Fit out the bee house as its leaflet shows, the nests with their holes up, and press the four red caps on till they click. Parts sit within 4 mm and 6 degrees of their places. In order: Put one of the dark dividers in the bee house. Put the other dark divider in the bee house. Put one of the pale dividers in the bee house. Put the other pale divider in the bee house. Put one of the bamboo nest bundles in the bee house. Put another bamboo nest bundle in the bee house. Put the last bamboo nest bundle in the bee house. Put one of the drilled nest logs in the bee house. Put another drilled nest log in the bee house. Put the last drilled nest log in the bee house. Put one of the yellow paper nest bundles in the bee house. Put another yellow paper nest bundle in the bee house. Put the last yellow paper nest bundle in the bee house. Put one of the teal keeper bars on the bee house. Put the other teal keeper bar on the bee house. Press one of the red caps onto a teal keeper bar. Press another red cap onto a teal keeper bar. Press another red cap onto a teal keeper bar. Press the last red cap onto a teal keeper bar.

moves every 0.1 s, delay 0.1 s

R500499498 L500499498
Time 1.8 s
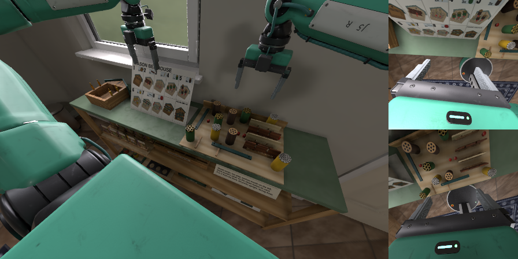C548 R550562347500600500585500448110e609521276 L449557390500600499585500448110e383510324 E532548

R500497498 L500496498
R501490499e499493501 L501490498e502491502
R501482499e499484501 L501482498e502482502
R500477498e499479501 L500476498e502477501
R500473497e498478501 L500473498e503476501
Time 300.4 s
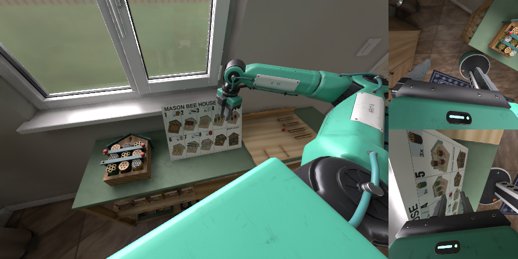C548 R539608367499600500548500412033e625555331 L335556266501600500588500548110e359510176 E472548

R554500512
R554501511501501500500
R554502511501502500500
R554502512
R554503512500501499500
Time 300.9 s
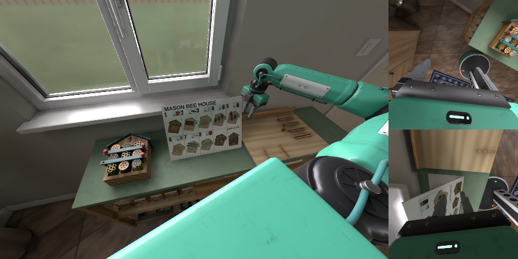C548 R568609374499600500545500411033e639558312 L335556266501600500588500548110e358510176 E472548

R553504512e509503479
R553506512500501500500e507504481
R553508511500502500500e506504482
R553510511e506501486
R552513511501501499500e504500489
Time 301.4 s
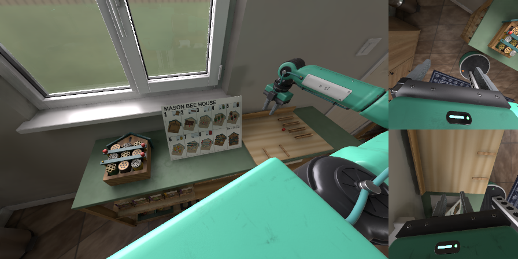C548 R598612381499600500543500410033e645559300 L335556266501600500588500548110e359510176 E472548

R551515511e502501494
R550517511500501499500e501501497
R548522510500502500500
R546526510
R542532509501501499500
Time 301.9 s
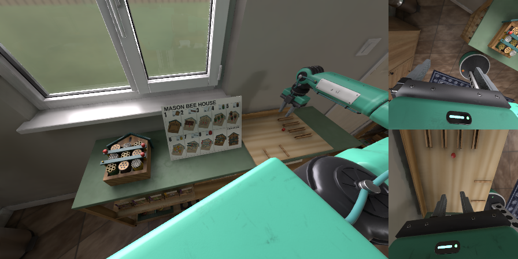C548 R626622388499600499541500409033e646559297 L335556266501600500588500548110e358510177 E472548

R536537508
R528542506
R520546504
R513541503
R507529501
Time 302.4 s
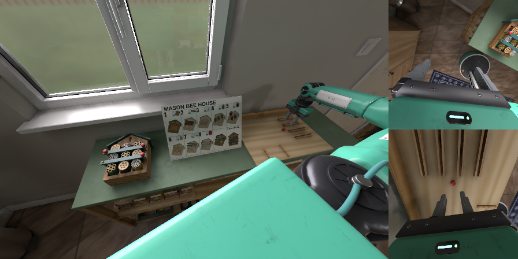C548 R645644392500600500540500408033e643559303 L335556266501600500588500548110e358510177 E472548

R502516500
hold
R499500499500501500500
hold
hold
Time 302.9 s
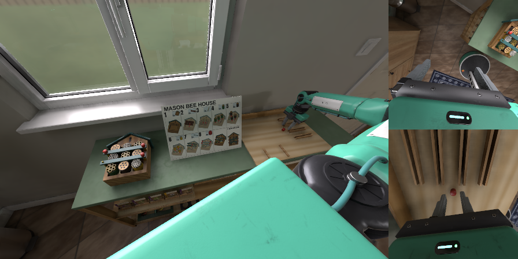C548 R647653392500600500540500408033e642559307 L335556266500600500588500548110e358510176 E472548

hold
hold
R498498498
hold
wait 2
R500505499
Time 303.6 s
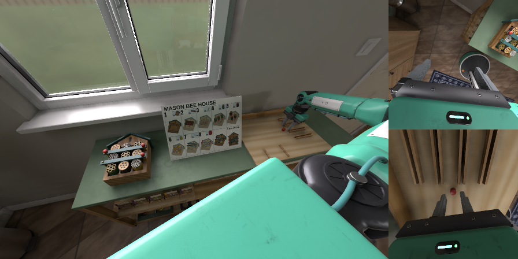C548 R646653392500600500540500408033e642559307 L335556266501600500588500548110e358510177 E472548

R500510499
R500513499
R500513500
R500509499
R500504499
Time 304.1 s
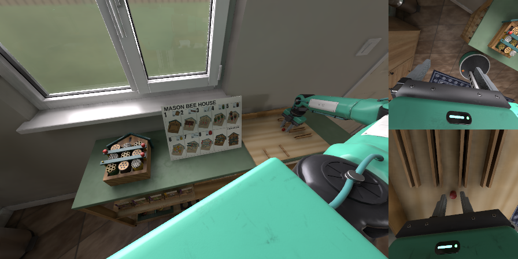C548 R646659392500600500540500408033e640560310 L335556266501600500588500548110e358510176 E472548

R500501499
hold
hold
R500498499501499500466
hold
